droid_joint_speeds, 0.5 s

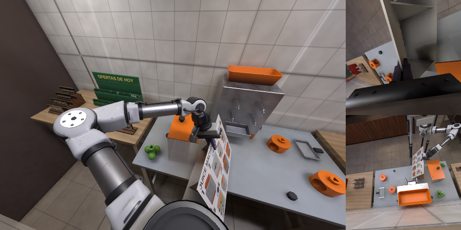R joints -69 104 87 127 -125 -63 -40, 594 -84 264, -10 -49 -87, 17 85 -50, 3. Torso joints 677. Base. Camera 252 21 718, 74 19 -65, 24 -97 0

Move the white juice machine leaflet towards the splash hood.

[-0.10, 0.01, 0.02, 0.01, 0.06, 0.10, -0.16, 1.00, 0.000, 0.000, 0.000, 0.000]
